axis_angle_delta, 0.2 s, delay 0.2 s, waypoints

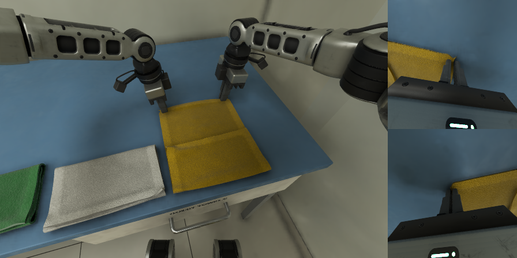R 575 -100 817, -3 13 -99, -97 -26 0, 4. L 523 99 816, 4 -14 -99, 97 25 0, 9. Base. Head 0 52. Camera 115 0 1222, 62 0 -79, 0 -100 0

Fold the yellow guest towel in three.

right position: -0.1 -0.1 -0.2; rotation: -0.04 0.34 0.94 0.5; gripper: 0.3
left position: -0.2 0.0 -0.2; rotation: 0.37 0.39 0.85 0.6; gripper: 0.9
base: -0.1 0.0 0.0
head: 0.0 -0.2
